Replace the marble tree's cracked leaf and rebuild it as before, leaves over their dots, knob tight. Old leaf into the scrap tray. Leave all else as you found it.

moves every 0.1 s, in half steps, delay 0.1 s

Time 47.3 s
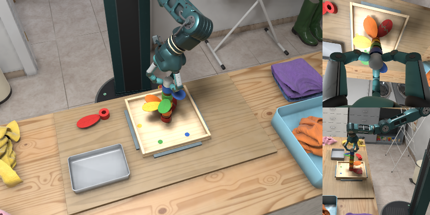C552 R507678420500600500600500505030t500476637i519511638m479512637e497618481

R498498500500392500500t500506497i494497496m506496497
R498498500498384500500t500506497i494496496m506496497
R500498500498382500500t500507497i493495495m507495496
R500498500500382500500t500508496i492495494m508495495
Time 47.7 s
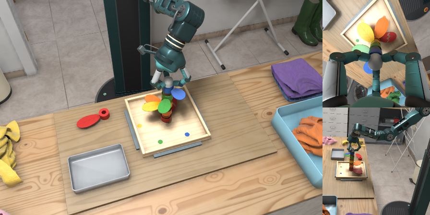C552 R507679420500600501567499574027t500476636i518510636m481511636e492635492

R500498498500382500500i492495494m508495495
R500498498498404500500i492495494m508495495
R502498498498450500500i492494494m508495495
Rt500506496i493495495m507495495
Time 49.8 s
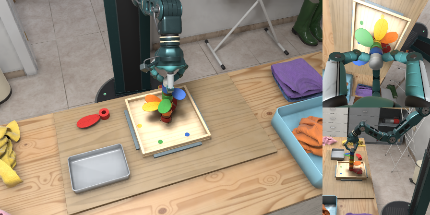C552 R507678420500600500498500600031t500475637i520512637m479512637e485641496

R500500500500616500500t500499500
R500500500500620502500
R502500498500618502500t500500501i502501500m499501500
R500500498500614502500t500501500
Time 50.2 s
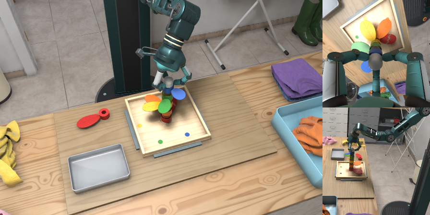C552 R507678420501600501571499570033t500473637i521512637m479512637e492634491

R500498498500596502500
R498498498500576500500
R500500500500566500500
R500500502500554500500
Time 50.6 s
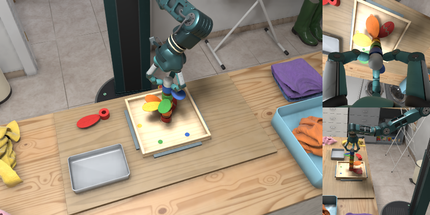C552 R507678420500600500600500505035t500474637i522513637m478513637e497619481

R500498502502530500500
hold
hold
hold
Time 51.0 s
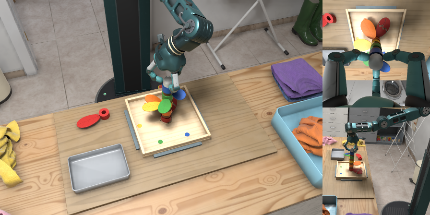C552 R507678420500600501598500479035t500474637i522513637m478513637e499607475

Rt500505500i496498500m504498500
R500500500498496500500i495497500m505497500
R500500500498484500500t500500499
R500502500500468500500t500499499m500500499
R500502500500440500500t500503498i496498497m504497497
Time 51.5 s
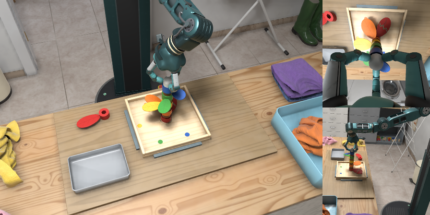C552 R507678420500600500599500485030t500476637i519511637m480512638e498612477

R500502500500416500500t500506498i493496495m508495495
R500500502500402500500t500508496i490494493m511494494
R500498502500390500500
R498498502500384500500
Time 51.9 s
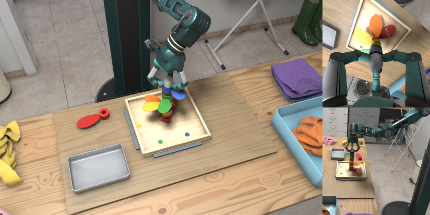C552 R507678420500600500592499540028t500477636i519511636m481511636e495627486

R498498502500382500500
R498498502498380500500
R498498500498380498500
R500498500500408498500
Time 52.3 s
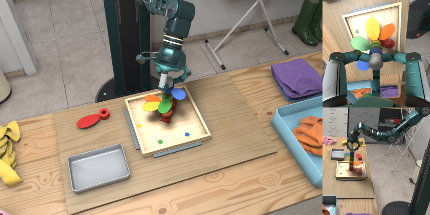C552 R507678420500600501527500596027t500477636i518511636m481511636e488640495

R500498498500456498500
R500498498500488498500
Ri492495495m508496496
Rt500505497i493496496m507496496
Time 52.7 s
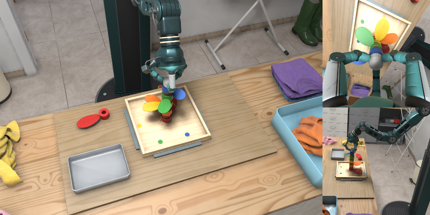C552 R507678420500600500485500599027t500477636i518511636m481511636e484642496

Rt500503499i496498498m504498498
Rt500500501i499500500m501500500
R500498500500510500500t500499500i501500500m499500500
R500500500500524500500t500498499i501501499
R500502500500550500500t500498499i502501499m499501499
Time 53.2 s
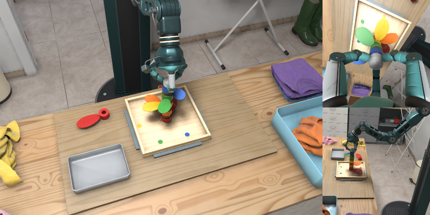C552 R507678420500600500488500599030t500476637i520511637m480512637e484642496

R500502502502586500500
R500500502502610500500t500499500
R502498498500618502500i501501500m499501500
R502500498500620502500
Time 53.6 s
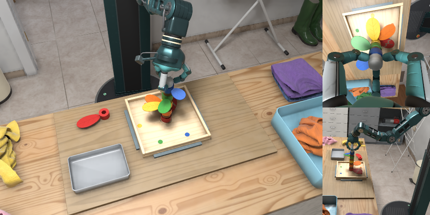C552 R507678420501600501544499590033t500474636i521512636m479512636e489638494

R500500498500620500500
R500498498500606500500
R500498498500584502500
R500500500500570502500
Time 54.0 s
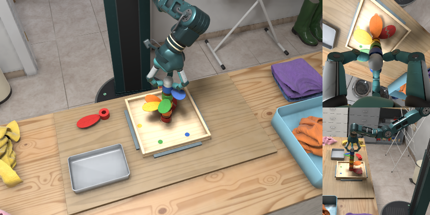C552 R507678420501600500597499525035t500474636i522513636m478513636e496624484

R500500500500562500500
R500500500500540500500
R498500502500516500500
hold
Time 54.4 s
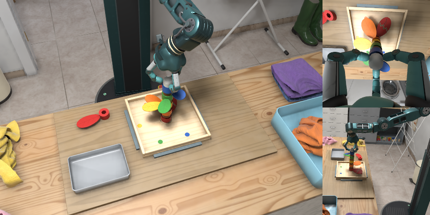C552 R507678420500600500598500481035t500474636i522513636m478513636e498609476

hold
Rt500503500i498499500m502499500
R502500500502496500500t500505500i496498500m504498500
R502500498500484500500t500505500i496498500
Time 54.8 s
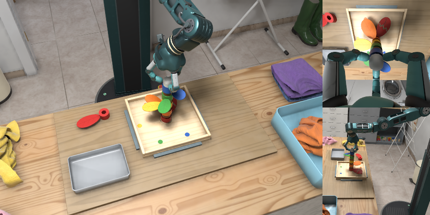C552 R507678420500600500598500480034t500474636i522513636m478513636e498610476

R500500500500468498500t500501501i496497500m499500500
R500500500500442498500t500501499i498499498m502499498
R502500500500420500500t500503498i494497496m507496496
R502500500498404500500t500506496i491495494m510494494
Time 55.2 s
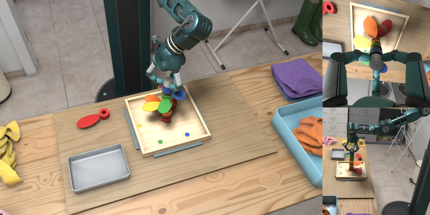C552 R507678420501600501600499505030t500477637i519511637m479512637e497619481

R500500500498392500500i491495494
R500500500500384500500
R502498500500382500500
R502498500498382500500i492495495
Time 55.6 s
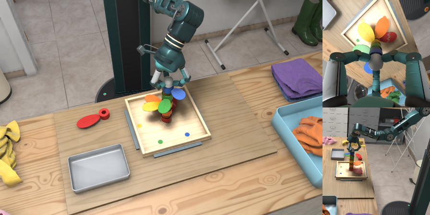C552 R507678420501600501567499574027t500477636i519511636m481511636e492635491

R500498500498382500500
R500498500498404500500
R502498500498450500500
Rt500505497i494496496m507496496
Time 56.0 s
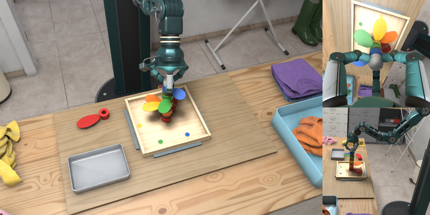C552 R507678420500600500491500600027t500477636i519511636m481511636e485642496

R502498500t500504498i495497497m505496497
Rt500505497i494496496m506496496
Rt500503499i496498498m504498498
Rt500501500i499500500m501500500
R502498500502508500500t500499500i501500500m499500500
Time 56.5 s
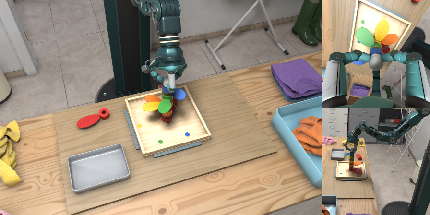C552 R507678420500600500485501599028t500477636i519511636m481511636e484642497

R502500500502522500500t500498500i501501500m499501500
R502500502502548500500t500498499i502501499m499501499
R500500502502584500500
R500500500500610502500
